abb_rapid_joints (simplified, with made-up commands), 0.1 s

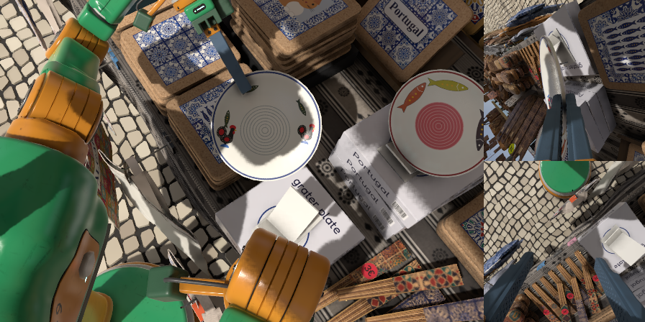R joints 117 0 -83 73 -65 103 -103, 328 27 1072, 0 0 -100, 0 100 0, 80. L joints -34 43 82 107 107 -107 14, 245 362 995, 61 -48 -63, -20 68 -71, 5. Torso joints 785. Camera 310 -27 1600, -6 40 -92, 98 20 2
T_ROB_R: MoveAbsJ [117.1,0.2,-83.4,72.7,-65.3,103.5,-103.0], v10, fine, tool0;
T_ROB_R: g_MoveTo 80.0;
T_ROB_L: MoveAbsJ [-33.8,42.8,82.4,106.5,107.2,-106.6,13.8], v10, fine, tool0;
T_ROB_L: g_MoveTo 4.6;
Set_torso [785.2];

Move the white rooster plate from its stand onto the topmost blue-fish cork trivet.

T_ROB_R: MoveAbsJ [117.0,0.3,-83.5,73.0,-65.5,103.3,-102.8], v20, fine, tool0;
T_ROB_L: MoveAbsJ [-41.2,35.1,86.5,106.8,109.8,-102.0,13.1], v400, fine, tool0;
T_ROB_L: g_MoveTo 0.1;
Set_torso [786.0];
